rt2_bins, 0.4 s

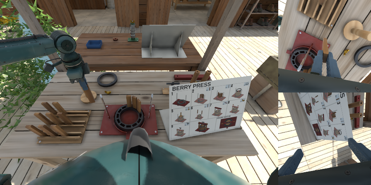R 337 -459 393, 35 1 -94, 93 7 35, 110. L 486 253 245, 0 1 -100, 97 25 0, 11. Base. Head 0 49. Camera 108 0 628, 66 0 -75, 0 -100 0

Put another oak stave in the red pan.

0 128 128 128 128 128 128 0 136 61 153 127 128 158 255 128 128 128 128 128
